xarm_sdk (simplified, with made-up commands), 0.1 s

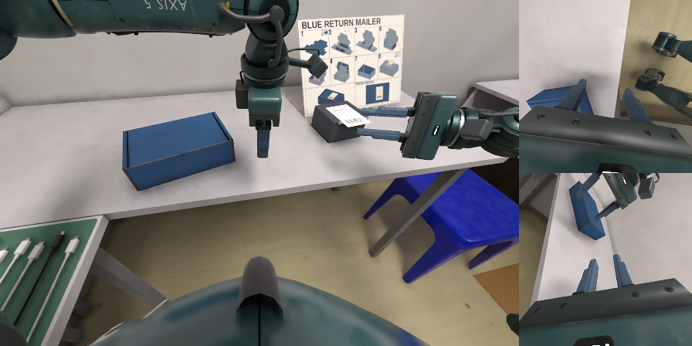R 460 -212 158, 42 90 -16, 29 3 96, 28. L 441 -6 133, 13 1 -99, -99 -1 -13, 67. Base. Head 0 45. Camera 111 0 364, 71 0 -71, 0 -100 0
right.set_servo_cartesian([459.9, -211.8, 157.6, 99.4, -14.2, 152.8])
right.set_gripper_position(219)
left.set_servo_cartesian([441.0, -5.9, 132.7, -172.8, 0.7, -89.5])
left.set_gripper_position(517)
base.move(0.0, 0.0, 0.0)
head.move(0.0, 45.0)

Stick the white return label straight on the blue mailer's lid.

right.set_servo_cartesian([488.2, -243.5, 146.8, 100.0, -12.2, 149.2])
left.set_servo_cartesian([459.2, 37.3, 137.7, -173.8, 1.1, -100.1])
left.set_gripper_position(425)
base.move(0.1, 0.1, 0.0)
